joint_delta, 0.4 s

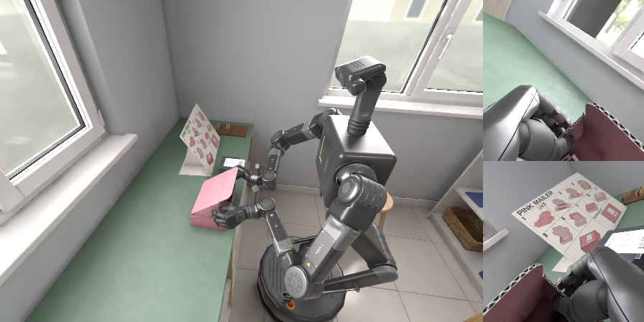R joints 45 31 -88 112 -35 -99 172, 489 -109 861, 90 32 -30, 37 -92 10, 1, tips 16 38 124, 21 55 127, 4 53 125, -12 54 121, -27 50 109. L joints 25 28 -64 112 -47 -84 158, 492 113 860, 89 -34 -30, -39 -92 -10, 0, tips 16 -38 124, 22 -54 126, 4 -52 125, -12 -53 121, -28 -50 109. Torso joints 276. Base. Camera 320 717 1611, 9 -79 -61, -99 -13 3

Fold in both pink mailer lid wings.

R501501498500501505498508t500495500i501506500m500506500r500506500l500505500 L501501499500501504499500t497489496i498513494m500501499r500500500l500500500 B500500500
